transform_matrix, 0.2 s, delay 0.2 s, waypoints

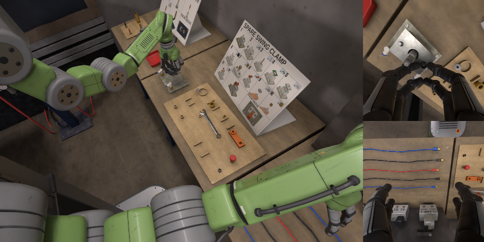R 561 -320 270, 0 0 -100, 0 100 0, 126, tips 18 -74 147, 18 74 147, -18 74 147, -18 -74 147. L 534 428 100, 0 0 -100, 67 -74 0, 12, tips 18 14 146, 18 -14 146, -18 -7 144, -18 7 144. Base. Camera 300 -316 817, 15 53 -83, 88 -46 -14
right matrix: -1.000 0.000 -0.002 0.561 0.000 1.000 -0.001 -0.320 0.002 -0.001 -1.000 0.270; gripper: 0.126; thumb: 0.018 -0.074 0.147; index: 0.018 0.074 0.147; middle: -0.018 0.074 0.147; ring: -0.018 -0.074 0.147
left matrix: 0.738 0.675 0.000 0.534 0.675 -0.738 -0.004 0.428 -0.003 0.003 -1.000 0.100; gripper: 0.012; thumb: 0.018 0.014 0.146; index: 0.018 -0.014 0.146; middle: -0.018 -0.007 0.144; ring: -0.018 0.007 0.144
base: 0.000 0.000 0.000

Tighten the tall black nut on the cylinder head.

right matrix: -1.000 0.000 -0.001 0.561 0.000 1.000 0.000 -0.320 0.001 0.000 -1.000 0.270
left matrix: 0.310 0.951 0.001 0.543 0.951 -0.310 -0.004 0.423 -0.003 0.002 -1.000 0.100; gripper: 0.015; thumb: 0.019 0.015 0.146; index: 0.018 -0.016 0.146; middle: -0.018 -0.009 0.144; ring: -0.018 0.009 0.144
base: 0.000 0.000 0.001
